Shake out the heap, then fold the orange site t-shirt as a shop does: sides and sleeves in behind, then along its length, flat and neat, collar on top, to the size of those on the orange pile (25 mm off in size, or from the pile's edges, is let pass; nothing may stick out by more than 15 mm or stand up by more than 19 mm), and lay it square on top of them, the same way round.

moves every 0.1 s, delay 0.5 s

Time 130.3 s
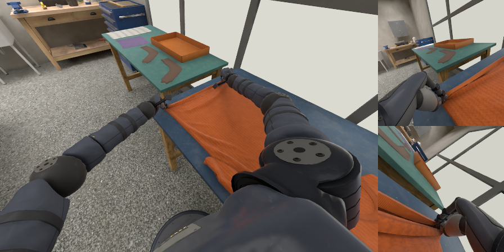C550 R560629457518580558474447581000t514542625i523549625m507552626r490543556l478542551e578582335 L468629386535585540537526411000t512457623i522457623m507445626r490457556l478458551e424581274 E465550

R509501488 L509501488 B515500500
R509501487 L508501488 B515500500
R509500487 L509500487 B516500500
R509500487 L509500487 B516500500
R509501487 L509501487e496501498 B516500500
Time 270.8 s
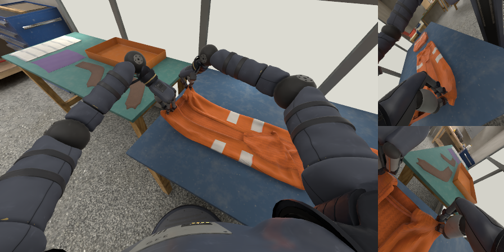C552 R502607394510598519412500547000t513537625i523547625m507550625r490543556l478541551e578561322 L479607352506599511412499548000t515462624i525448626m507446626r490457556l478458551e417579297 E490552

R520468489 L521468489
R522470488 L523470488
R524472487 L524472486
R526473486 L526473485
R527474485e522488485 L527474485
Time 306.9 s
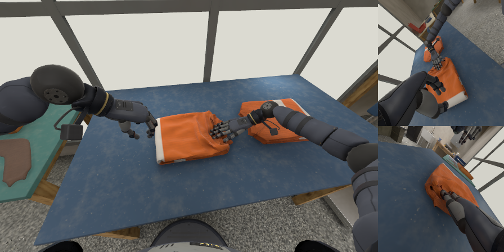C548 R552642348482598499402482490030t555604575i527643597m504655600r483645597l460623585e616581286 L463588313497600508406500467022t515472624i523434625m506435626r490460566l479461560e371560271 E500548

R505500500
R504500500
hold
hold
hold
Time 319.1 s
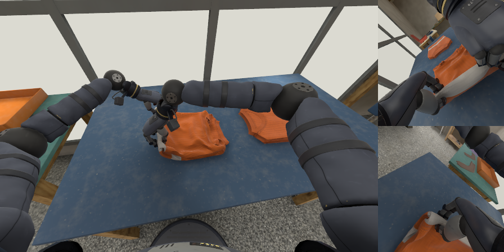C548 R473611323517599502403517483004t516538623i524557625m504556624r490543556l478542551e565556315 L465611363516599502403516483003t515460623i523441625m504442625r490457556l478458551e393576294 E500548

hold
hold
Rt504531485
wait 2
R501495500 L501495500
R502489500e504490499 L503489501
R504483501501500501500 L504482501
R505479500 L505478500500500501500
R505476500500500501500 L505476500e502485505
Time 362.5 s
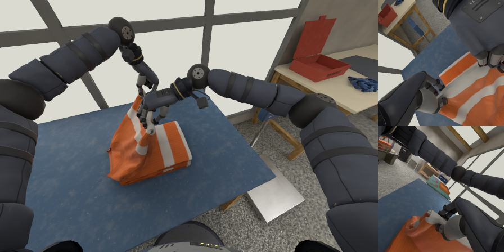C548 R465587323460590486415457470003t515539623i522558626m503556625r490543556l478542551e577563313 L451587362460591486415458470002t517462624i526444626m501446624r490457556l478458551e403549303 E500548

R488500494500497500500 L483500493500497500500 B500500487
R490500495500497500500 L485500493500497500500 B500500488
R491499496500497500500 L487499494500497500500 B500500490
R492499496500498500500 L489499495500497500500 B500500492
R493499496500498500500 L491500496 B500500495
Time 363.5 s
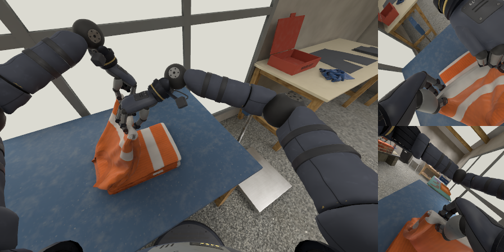C548 R452587318462591481419458460003t515539623i522558626m503556625r490543556l478542551e562564315 L433587355463591481419458459002t517462624i526444626m501446624r490457556l478458551e388551293 E500548

R500500500500500500500 L500499500
hold
hold
hold
hold
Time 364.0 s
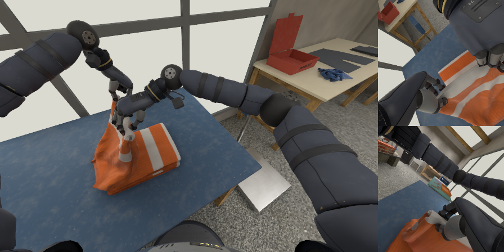C548 R450587317462590480420457458003t515539623i522558626m503556625r490543556l478542551e560564315 L431587354463591480420458458002t517462624i526444626m501446624r490457556l478458551e387551291 E500548

hold
hold
hold
R503502501 L503503501
R506506503499500501500 L506506503500500501500
R510509506499500502500 L510509506499500502500
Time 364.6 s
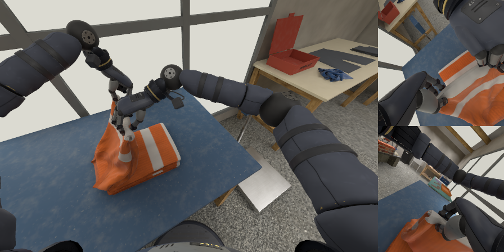C548 R450587317462590480420457459003t515539623i522558626m503556625r490543556l478542551e560564315 L431587354463591480420458458002t517462624i526444626m501446624r490457556l478458551e387551291 E500548

R513511508499500502500 L513511507499500503500
R514513508499500502500 L514513508499500503500
R514513507499500502500 L513513508499500502500
R514512507499499503500 L514512507499500502500
R514512508 L514512507499500502500
R513513508499500502500 L513513508499500503500m504513493
R513513508499500502500e509510496 L513513508
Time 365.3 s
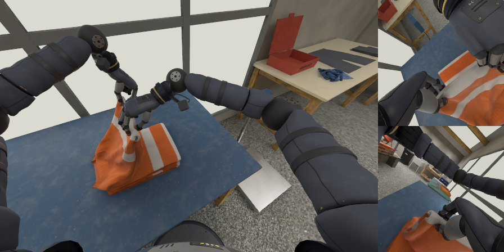C548 R455593320460589479421454459003t515539623i522558626m503556625r490543556l478542551e564569314 L436592357460589479421454459002t517462624i526444626m501446624r490457556l478458551e391553296 E500548

R513514507499500502500e508508497 L513514507499500502500
R511515505498500502500m502484491 L512515506499500503500m502514492
R511516506498500503500 L511515505499500503500
R511515506 L511515505499500502500m500515492
R511515505499500502500 L511516506499500502500t501466483i494518492
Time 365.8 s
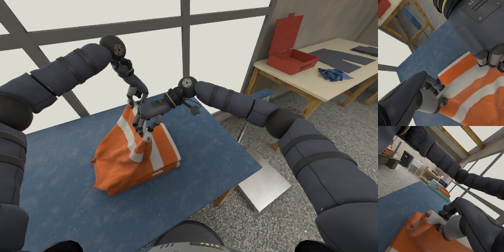C548 R462599325456587477423450460003t515539623i522558626m503556625r490543556l478542551e570576312 L443600361456587477423450460002t517462624i526444626m503446624r490457556l478458551e399555301 E500548

R511516505499500502500 L511516506499500502500
R511516506499500503500 L511516506499500502500
R511516506499500503500 L510516506499500502500i496519492
R510517506499500502500 L509516505499500503500
R509517505498500502500e501508496 L509517504499500503500e516503506
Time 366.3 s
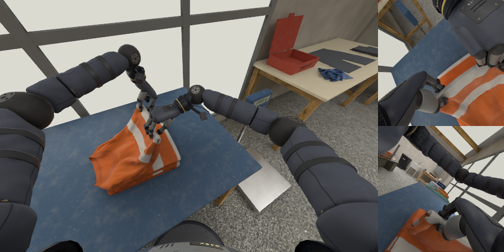C548 R468608328452584475425446461003t516539623i522558626m505556625r490543556l478542551e573583310 L449608364452584475426446461002t517462624i525443626m502446624r490457556l478458551e407558306 E500548

R507518504498500503500e500509496 L509517504499500503500
R507518504499500504500 L508517504499500503500
R507518503499500503500 L507518504499500503500
R507517504498500503500 L507518504499500503500
R506514503498500503500 L506515503499500503500
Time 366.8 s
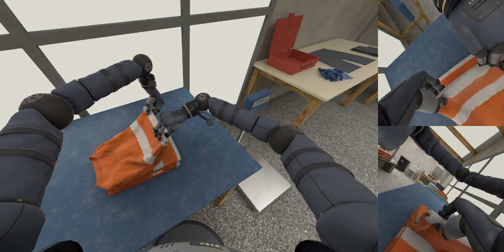C548 R473616331449582473428442462003t516539623i522558626m505556626r490543556l478542551e574589307 L454616367449581473428442462002t517462624i526444626m501447624r490457556l478458551e415561309 E500548

R504510502 L504510502499500502500
R502506501 L502505501
hold
hold
hold
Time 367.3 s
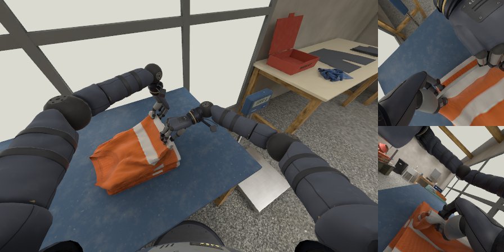C548 R477625333444577470431437464003t516539623i522558626m505556626r490543556l478542551e573595304 L457625369444578471431437464002t517463624i526444626m501447624r490457556l478458551e424565312 E500548

hold
R501502500500500501500 L502502501500500501500
R502505501499500502500 L503504501499501502500
R504508501499501502500 L504508501499501502500
R505510501499501503500 L505510502499501502500
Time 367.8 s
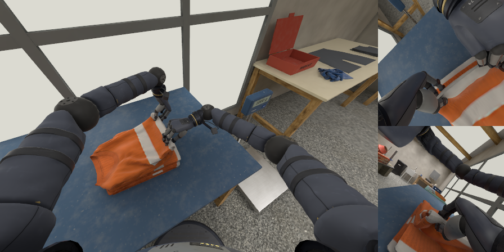C548 R477627333443577470432436464003t516539623i522558626m505556626r490543556l478542551e573596304 L458627370443577470432436464002t517463624i526444626m501447624r490457556l478458551e426566312 E500548

R504511501499501503500 L506511502498501503500
R504511501498501503500 L506511503498501503500
R504511501498501503500 L505511502499501503500
R503511501 L505511501500501502500
R502509501499500502500 L504509501500501502500
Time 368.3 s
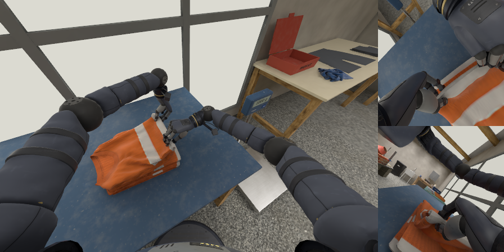C548 R479631334441575470434433466003t516539623i522558626m505556626r490543556l478542551e573598302 L460631370441575470433434466002t517463624i526444626m501447624r490457556l478458551e430568313 E500548

R502506501 L502507501
hold
R501501500
L500500500500500500500
hold
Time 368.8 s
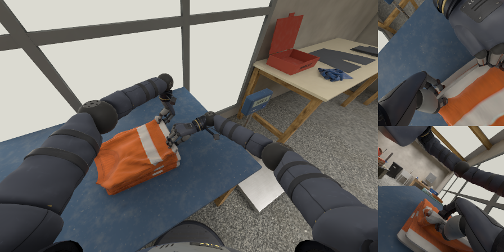C548 R480636334437571469437429468003t516539623i522558626m505556626r490543556l478542551e571602300 L462636371437571469436430469002t517463624i526444626m501447624r490457556l478458551e439570313 E500548

R500500500500501500500 L501500500
hold
hold
hold
hold
hold
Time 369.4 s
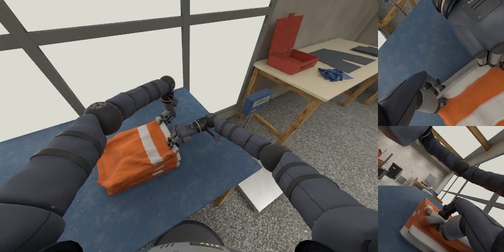C548 R481637334436571469437429469003t516539623i522558626m505556626r490543556l478542551e571602300 L463637371436571469436429469002t517463624i526444626m501447624r490457556l478458551e440571313 E500548

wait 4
Rt503530485 Li494517492m504513493
Rt502521491i499488495m500490494r500499502l500499501 Lt501475489i495511495m504508495r500501502l500501501
Rt500502498i501500498m501502498r500499503l501499503 Lt499495497i498499498m504496499r500502506l501502506
Rt499489501i501508500m501510500r500498508l501497506 Lt498510500i499490500m502487501l501502505
Rt499486501i501509500m501511500r500499505l501498507 Lt498513500i500490499m502487501r500501508l500501504
Rt499486501i500509500m500510500 Lt498514501i500490500m501488501l500500502
Rt500493501i500504500m500504500r500500502 Lt499506500i500496500m501496500r500501503l500500502
Rt500499500i500501500m499500500r500500502l500500502 Lt500501500i500499500r500500501
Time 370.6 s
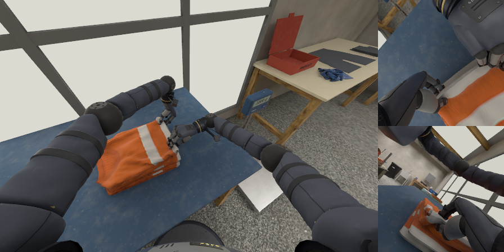C548 R481637334436571469436429469004t516539623i523559625m506558625r490542557l478541552e571602300 L463637371436571469436429469003t517462624i524442626m505445624r490458558l478460552e440571313 E500548

Ri500499500m500498500r500500502l500500501 Li500501500m500502500r500500501l500500502
Ri500499500r500500502 Lt500499500i500501500
L500500500499500500500
Ll501500501
hold
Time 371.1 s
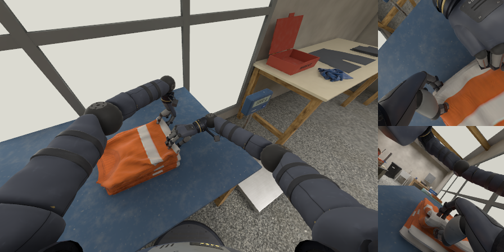C548 R481637334436571469437429469029t515524624i524568625m506569625r490541563l479539559e571602300 L463637371436571469436429469029t515475624i524431625m507431625r490460565l478461557e440571313 E500548

hold
hold
hold
hold
hold
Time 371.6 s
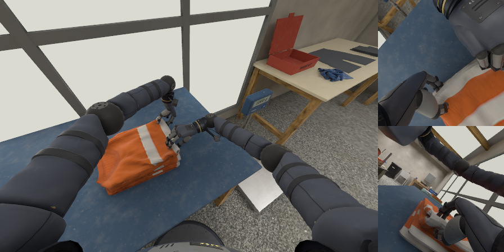C548 R481637334436571469437429469026t515526624i524567625m506567625r490541566l478539560e571602300 L463637371436571469436429469027t515474624i524432625m507433625r490460566l479461559e441571313 E500548

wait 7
R502499501501500499500 L502498501501500499500
R505497503501500498500 L505496503501500498500
R509495505501500497500 L509495505502500497500
R511493506502499496500 L512494506503500496500
R512492506503500495500 L512492506503500495500
R512491505503500494500 L512490505503500494500
R511490505503500493500 L511490505503500493500
R511490504503500493500 L511490505503500493500
R508488503504500493500 L508488503504500493500
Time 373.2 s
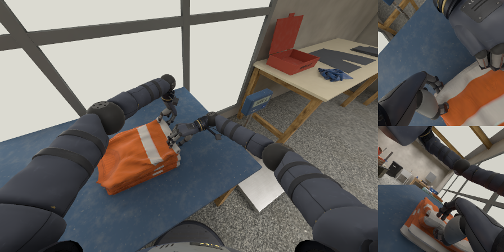C548 R484636336439573470434432468026t515526624i524567625m506567625r490541566l478539560e573600301 L465636373439573470434432468026t515474624i524432625m507433625r490460566l479461559e442570314 E500548

R506486501504500492500 L505486501504500492500e479492500
R503484500504500492500 L503485499504500492500
R502484499504500492500 L502484498504500492500
R503484499504500492500 L503483499503500491500
R503484499503500492500 L503484500503499492500
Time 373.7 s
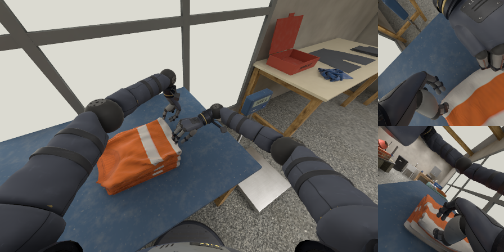C548 R490631339448582475427442464026t515526624i524567625m506567625r490541566l478539560e580594303 L472631376448582475427442464026t515474624i524432625m507433625r490460566l479461559e439568314 E500548

R503487499503500494500 L502488499503499494500
R502491499502500496500 L501491499502500495500
hold
R500498500 L500499500
hold
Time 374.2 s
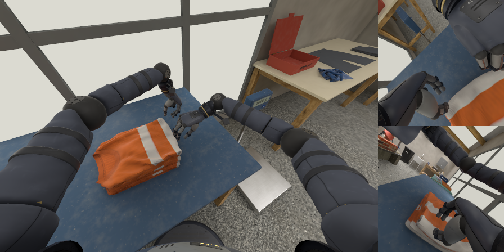C548 R493622339463591482418458460026t515526624i524567625m506567625r490541566l478539560e584585306 L475622376462591482419458460026t515474624i524432625m507433625r490460566l479461559e428565313 E500548

hold
hold
Lt515495500i501489501m500495502r500500501
Lt539476492i502464498m500478504r500500516l500501506
Lt550456477i503440485m499446499r496474548l496493529
